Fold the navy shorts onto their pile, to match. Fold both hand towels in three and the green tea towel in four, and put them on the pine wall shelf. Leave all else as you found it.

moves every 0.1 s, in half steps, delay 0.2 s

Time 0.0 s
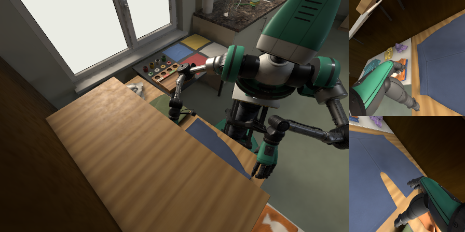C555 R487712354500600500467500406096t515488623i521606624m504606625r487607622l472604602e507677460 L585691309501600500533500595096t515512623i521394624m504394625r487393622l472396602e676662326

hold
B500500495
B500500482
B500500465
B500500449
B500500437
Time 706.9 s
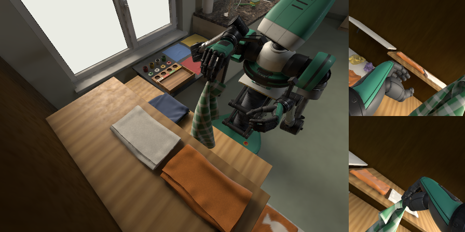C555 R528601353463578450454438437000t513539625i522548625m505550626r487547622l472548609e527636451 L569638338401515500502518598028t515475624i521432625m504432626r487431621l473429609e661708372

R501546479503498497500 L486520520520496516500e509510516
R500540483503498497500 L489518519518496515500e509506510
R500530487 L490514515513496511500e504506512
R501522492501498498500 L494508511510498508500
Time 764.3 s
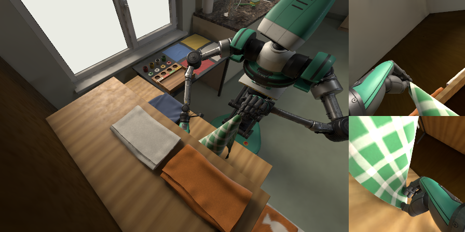C555 R503734356495591458487458410021t515529624i521565625m504565626r488565621l472568609e522662471 L559631337427500431515597484000t513451622i522448626m502449628r488453622l472451609e677665336

R480504501501504503500 L513514494
R478504500500504500500 L515516493
R478504500500504500500 L515516493
R478504502500504500500t498495501 L517516494
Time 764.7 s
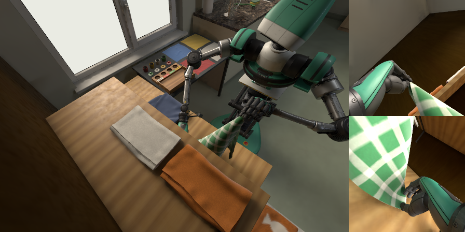C555 R500734356493591458486458410022t516528624i521565625m504565626r488565621l472568609e522662471 L562633336427500432515597484000t513451622i522448626m502449628r488453622l472451609e681665337

R478504502499504502500t497495501 L517516494
R478504502500504500500 L517516494
R478506502500504500500 L515516493
R478506500 L515516493
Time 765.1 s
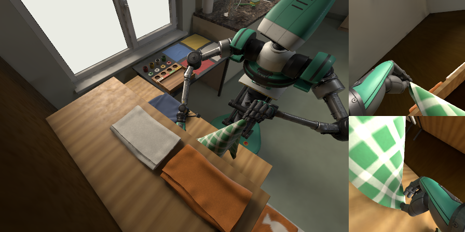C555 R496734357492591459483458411021t515529624i521565625m504565626r488565621l472568609e522662470 L565637335427500432515597484000t513451622i522448626m502449628r488453622l472451609e685665337

R478506500499504502500 L516516491
R476506502501504503500 L516516491
R478506502502504501500 L515514493
R480506501t497495501 L512512496500498500500
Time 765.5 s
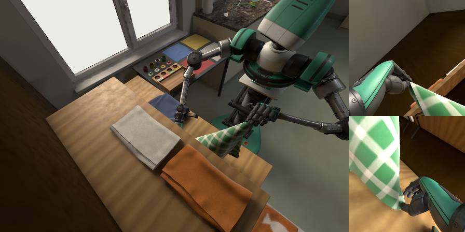C555 R491734357491591459481458411021t515529624i521565625m504565626r488565621l472568609e523663469 L569640333427500432515597484000t513451622i522448626m502449628r488453622l472451609e690665338

R487506501500502500500 L508510496
R491506501499502502500 L506508496
R493506502
hold
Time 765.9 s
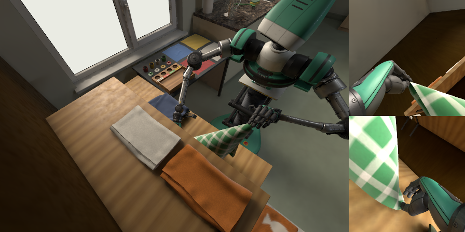C555 R489734357490591459480458411020t515529624i521565625m504565626r488565621l472568609e523662468 L571642332428500431515598484000t513451622i522448626m502449628r488453622l472451609e692665339

Rt497494501
hold
hold
hold
